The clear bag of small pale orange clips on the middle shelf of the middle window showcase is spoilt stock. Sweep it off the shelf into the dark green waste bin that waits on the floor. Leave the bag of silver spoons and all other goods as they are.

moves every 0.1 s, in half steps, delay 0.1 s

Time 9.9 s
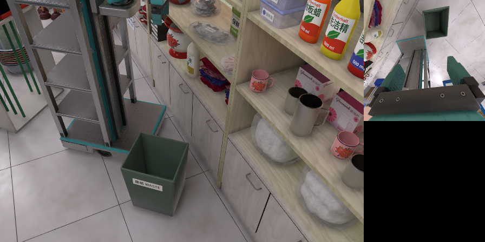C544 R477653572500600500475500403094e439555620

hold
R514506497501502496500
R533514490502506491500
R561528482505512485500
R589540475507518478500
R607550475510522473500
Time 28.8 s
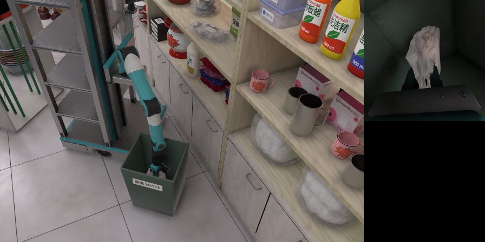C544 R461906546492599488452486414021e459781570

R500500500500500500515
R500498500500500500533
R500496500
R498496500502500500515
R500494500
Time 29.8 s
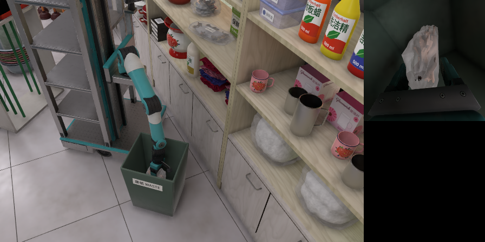C544 R461899547490599491452488413068e460773567

R501432504507502503500
R500426502507500503504
R500414500505500503500
R498404500505500503506
R498396499505500503500
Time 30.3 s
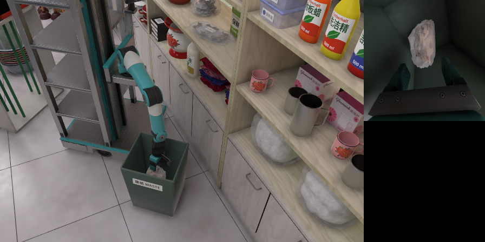C544 R461877547488599496452491413074e462751564

R498398499505502503500
R498400499505502503500
R498398500505500503504
R500398498505500503500
R500400498507502503500
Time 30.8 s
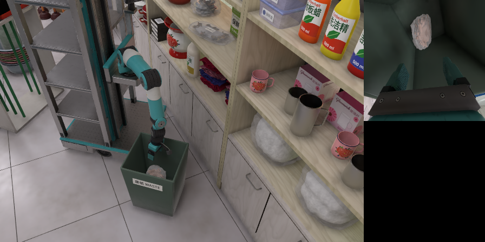C544 R461850547486599500451493413078e461725566

R500402498
R498406500504500501500
R498422500504500501500
R500444500502500501503
R500470498502500501500
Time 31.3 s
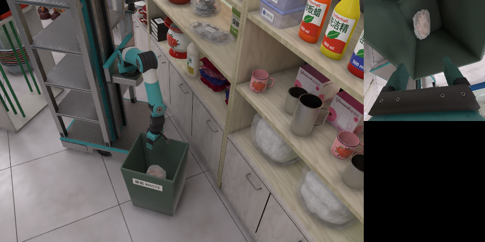C544 R460828547485599504451496413079e457706572

hold
R500502500
hold
hold
R500500500
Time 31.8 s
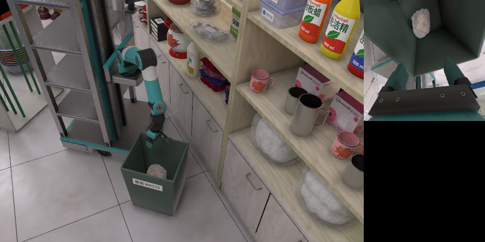C544 R460827547484599504451496413081e457705572

hold
hold
hold
hold
hold
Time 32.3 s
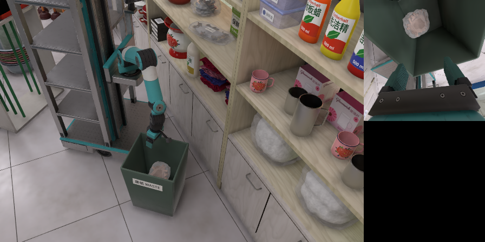C544 R460827547484599504451496413081e457705572

hold
hold
hold
hold
hold
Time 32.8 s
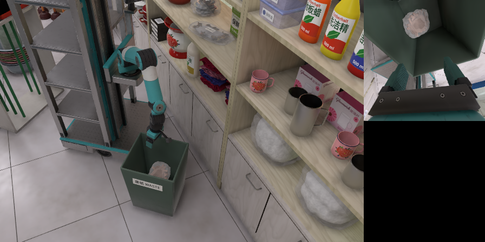C544 R460827547484599504451496413081e457705572

hold
hold
hold
hold
hold
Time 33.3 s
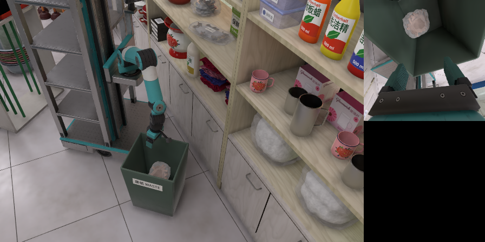C544 R460827547484599504451496413081e457705572

hold
hold
hold
hold
hold
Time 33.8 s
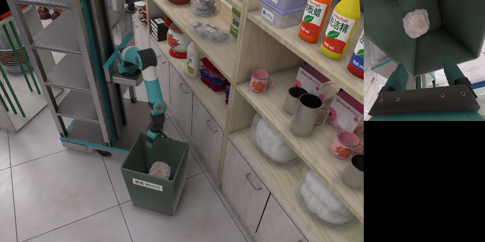C544 R460827547484599504451496413081e457705572

done
